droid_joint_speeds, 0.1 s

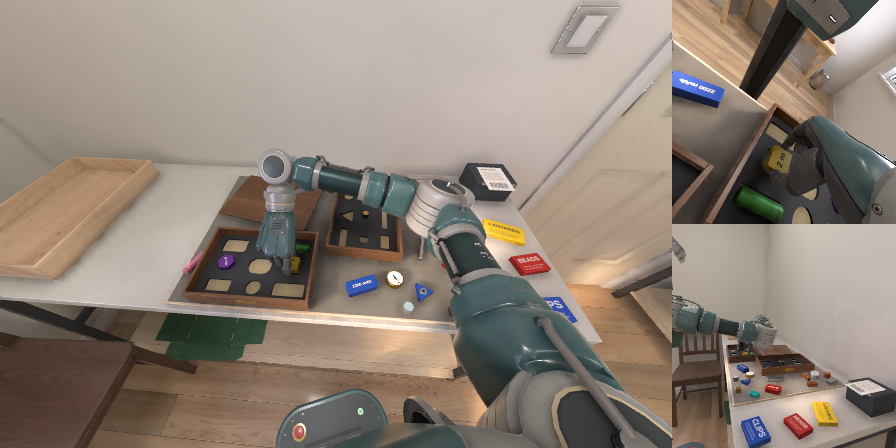R joints 74 23 -77 89 112 -100 -92, 430 14 49, 0 0 -100, -95 33 0, 19, tips 15 24 124, 16 70 125, 6 45 63, -10 43 56, -22 42 50. Torso joints 576. Base. Head -14 49. Camera 129 -21 514, 63 -16 -76, -25 -97 0

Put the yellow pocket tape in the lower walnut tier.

[-0.03, 0.02, -0.01, -0.01, -0.03, 0.01, -0.04, 0.96, 0.000, 0.000, 0.000, 0.000, 0.000, 0.000, 0.000, 0.000, 0.000, 0.000, 0.000, 0.000, 0.000, 0.000, 0.000, 0.000, 0.000, 0.000, 0.00, 0.00, 0.00]
